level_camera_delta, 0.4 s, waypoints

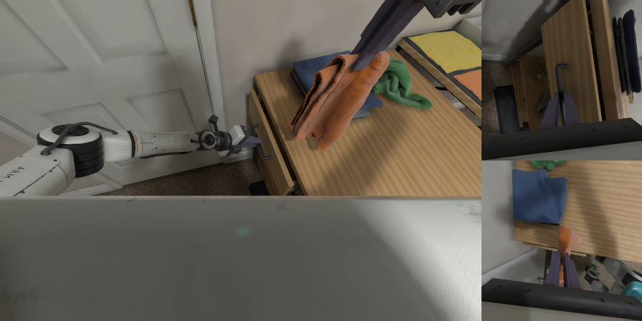R 223 215 324, -4 99 17, 24 17 -96, 8. L 67 625 403, 71 60 37, 59 -79 16, 12. Base. Head 0 63. Camera 1322, 0 89 45, 100 0 0

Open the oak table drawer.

R499499499500500500497 L363500463500500501494 E500500
